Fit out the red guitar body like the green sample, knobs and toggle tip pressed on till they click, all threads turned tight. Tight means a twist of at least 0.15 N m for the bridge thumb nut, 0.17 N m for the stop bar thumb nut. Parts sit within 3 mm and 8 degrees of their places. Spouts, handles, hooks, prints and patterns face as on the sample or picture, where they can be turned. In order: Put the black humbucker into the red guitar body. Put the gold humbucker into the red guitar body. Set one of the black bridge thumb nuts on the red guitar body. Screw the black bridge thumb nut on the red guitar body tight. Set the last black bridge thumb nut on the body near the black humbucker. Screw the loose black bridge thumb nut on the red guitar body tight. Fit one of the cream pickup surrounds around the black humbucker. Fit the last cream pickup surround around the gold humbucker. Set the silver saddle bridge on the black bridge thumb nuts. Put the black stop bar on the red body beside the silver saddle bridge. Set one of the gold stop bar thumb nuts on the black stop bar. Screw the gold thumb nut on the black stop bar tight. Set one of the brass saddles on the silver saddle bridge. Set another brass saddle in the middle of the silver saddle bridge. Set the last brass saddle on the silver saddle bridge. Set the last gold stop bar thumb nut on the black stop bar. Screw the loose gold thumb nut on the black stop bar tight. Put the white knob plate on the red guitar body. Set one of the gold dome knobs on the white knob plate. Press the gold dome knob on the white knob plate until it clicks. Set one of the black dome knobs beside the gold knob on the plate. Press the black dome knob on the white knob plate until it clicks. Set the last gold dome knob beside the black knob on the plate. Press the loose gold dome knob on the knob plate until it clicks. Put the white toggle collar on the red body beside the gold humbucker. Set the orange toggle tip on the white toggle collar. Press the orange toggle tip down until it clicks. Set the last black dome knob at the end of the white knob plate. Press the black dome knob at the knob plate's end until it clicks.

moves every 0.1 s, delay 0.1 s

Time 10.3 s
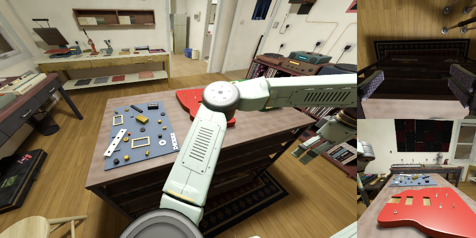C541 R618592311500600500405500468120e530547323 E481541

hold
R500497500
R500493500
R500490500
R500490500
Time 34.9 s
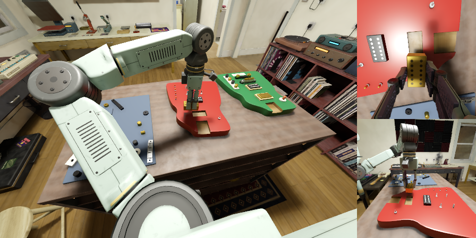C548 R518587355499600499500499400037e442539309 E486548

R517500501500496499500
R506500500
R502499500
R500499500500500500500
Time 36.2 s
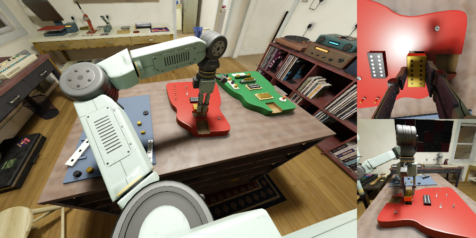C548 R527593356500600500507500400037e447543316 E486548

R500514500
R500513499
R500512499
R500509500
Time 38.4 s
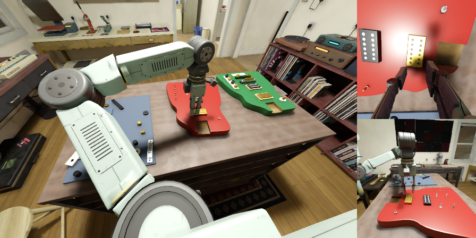C548 R516595353500600500522500402038e438544308 E486548

R447500487499481500500
R446500487499480500500
R446500487500480501500
R447500486500481501500
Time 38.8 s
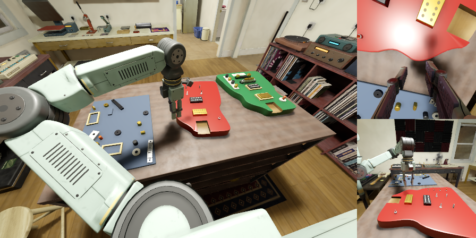C548 R493595347501600500548500412038e424545290 E486548

R447500487499481501500
R447500487499481500500
R445500487500480500500
R446500486500480501500
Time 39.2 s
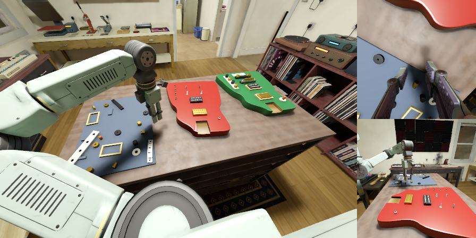C548 R471595342500600500570500429038e415546272 E486548

R447502487500481501500
R447505487499481501500
R449508487499481500500
R451511488500482500500
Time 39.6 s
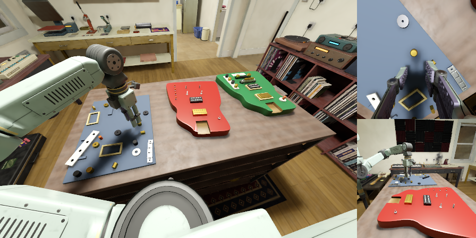C548 R448596336500600500588500452038e411548255 E486548

R461510490500486501500
R474506493500491501500
R488502497500495501500
R496500499
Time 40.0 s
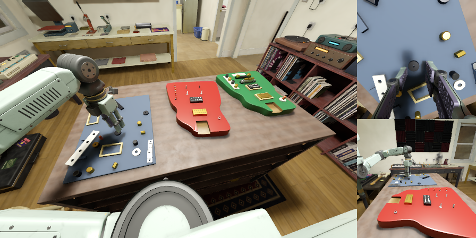C548 R432599332500600500596500471038e411551245 E486548

R499500500
hold
hold
R500502500
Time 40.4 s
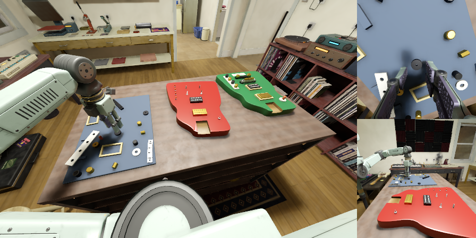C548 R431599332500600500596500473038e411550245 E486548

R499504500
R499510500
R500516500
R500519500
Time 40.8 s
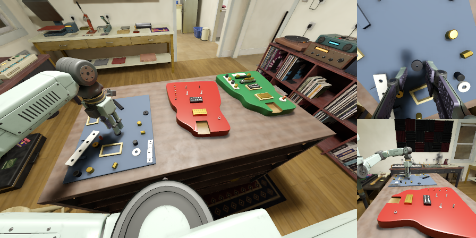C548 R431602332500600500596500473038e410551244 E486548

R500518500
R500514500
R500507500
R500502499
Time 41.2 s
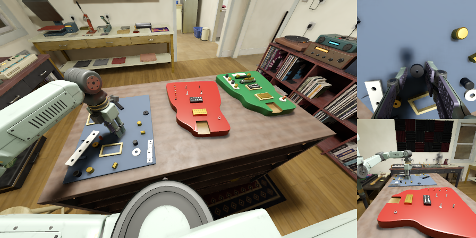C548 R431609332500600500596500473038e409555244 E486548

hold
R500500500
R500500500500500500462
hold
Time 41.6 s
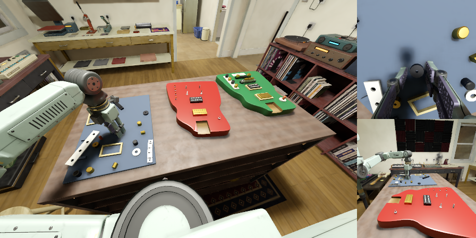C548 R431609332500600500596500473038e409555244 E486548

R500500500
hold
hold
hold
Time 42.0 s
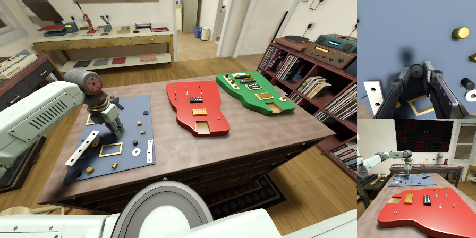C548 R431609332500600500596500473027e409555244 E486548

hold
hold
R500497500
R501492500
R503482502500499500500
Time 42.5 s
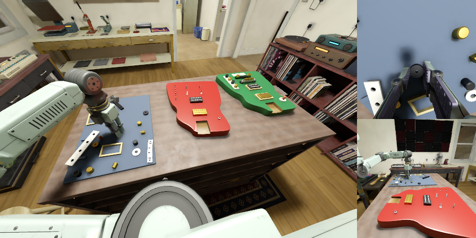C548 R431609332500600500596500473027e409555244 E486548

R508473505500497500500
R520467513500492500500
R532467520500488500500
R540475525500485500500
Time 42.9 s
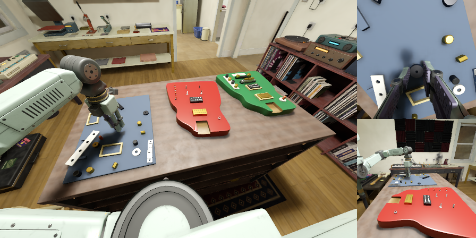C548 R435599334500600500598500478027e411549248 E486548

R544483528500483500500e511481539
R545492528500483499500e507497543
R545498528500483499500e508501544
R544501528501483500500e512497542
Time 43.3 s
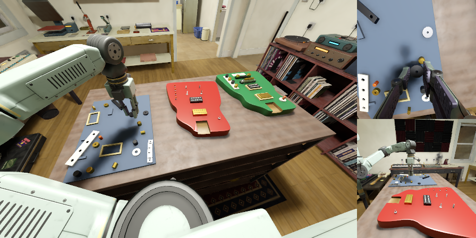C548 R452591345500600499600500501027e415542264 E486548

R546500528501482500500e514502545
R546500528501482500500e517502545
R544500528500483500500e520499542
R544500529500483500500e522504545
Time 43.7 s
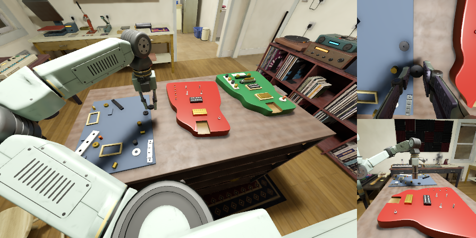C548 R471591357500600500597500526027e421542282 E486548

R545500528501483500500e524505542
R546501528501482499500e528500539
R545500528501482500500
R544499528501483500500
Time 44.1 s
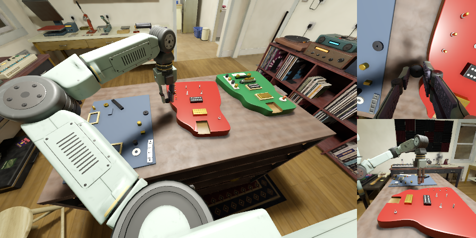C548 R490591368500600499587501549027e432542301 E486548

R545499528501483500500
R546500529501482499500e537509536
R545500528501482500500e538513535
R544501528500483500500
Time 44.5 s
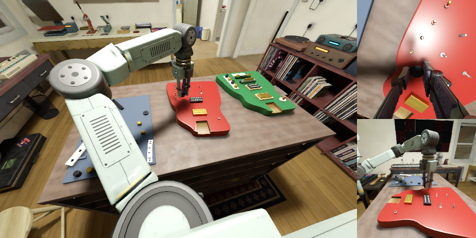C548 R509591380500600499572500569027e447541315 E486548

R544500528501483500500
R543500527501484500500
R537500524501486500500
R527500517501490499500
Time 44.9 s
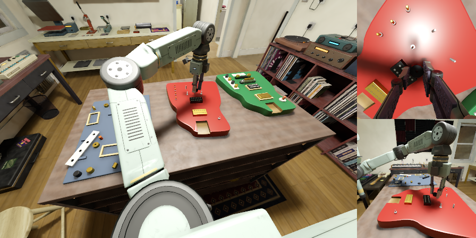C548 R527591392500600499553501585027e466544327 E486548

R514500509501494499500
R504499504
R501499501500499500500
R500500500
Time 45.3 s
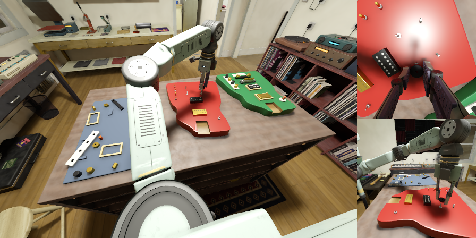C548 R535591396500600500544500590027e475545330 E486548

hold
hold
R500502500
R500504499
R500507499
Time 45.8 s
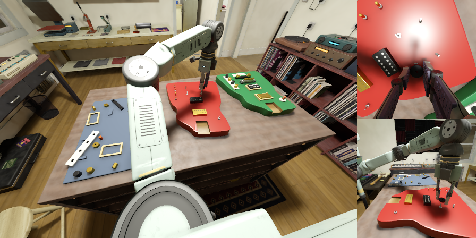C548 R535591396500600500544500590027e475545330 E486548

R500510498
R500512499
R500513500
R501512500
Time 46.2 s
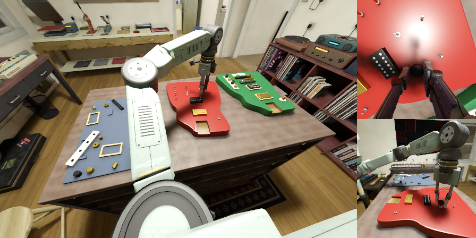C548 R535595396500600500543500590027e474546330 E486548

R501512500
R500508500
R500504500
R500502500
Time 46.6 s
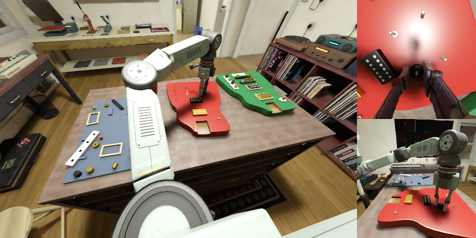C548 R535600396500600500544500590027e474548331 E486548

hold
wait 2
R500503500500504500500
R500503500500523500500
R500503500500543500500
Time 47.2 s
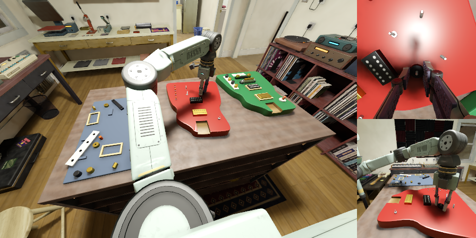C548 R535600396500600500548500587027e473548331 E486548

R500503500500553500500
R500503500500557500500
R500502500500558500500
R500502500500558500500
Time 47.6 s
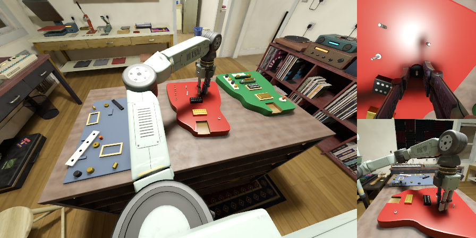C548 R535600396500600500595500532027e473551332 E486548

R500502500500558500500
R500502500500556500500
R500502500500557500500
R500502500500557500500
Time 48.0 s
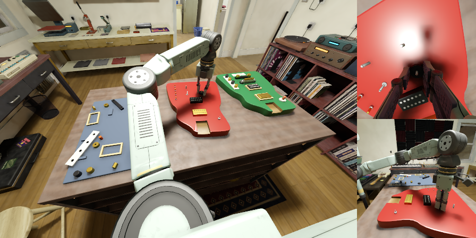C548 R535600396500600500588500453027e473553332 E486548

R500502500499556500500
R500502499499557500500
R500502499500558500500
R500502499500558500500
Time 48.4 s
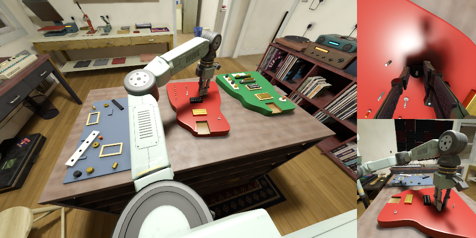C548 R535600396500600500527500404027e473555333 E486548

R500502499500556500500
R500502499500557501500
R500502499500558501500
R500502499500557500500
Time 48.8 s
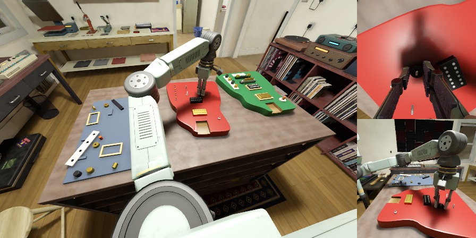C548 R535600396500600501449501414027e473557333 E486548

R499502499499557500500
R499502499500558501500
R499502499500556501500
R499502499500556501500
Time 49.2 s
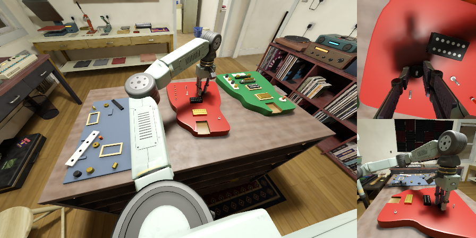C548 R535600396500600501402500478027e472558333 E486548

R499502500499556501500
R499502500499553501500
R499502500500534501500
hold
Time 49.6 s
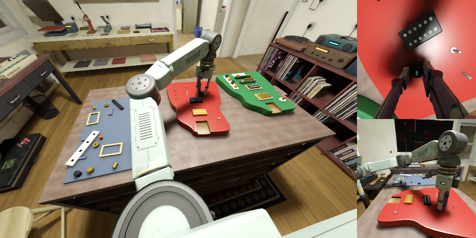C548 R535600396500600500414500551027e473559334 E486548

R499502500500503500500
hold
hold
R499502500500500501510
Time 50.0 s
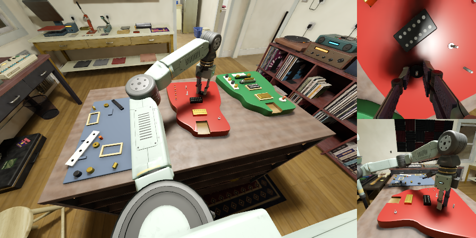C548 R535600396501600500417500555027e473560334 E486548

R499502500500500501509
hold
hold
R500499500500496500500
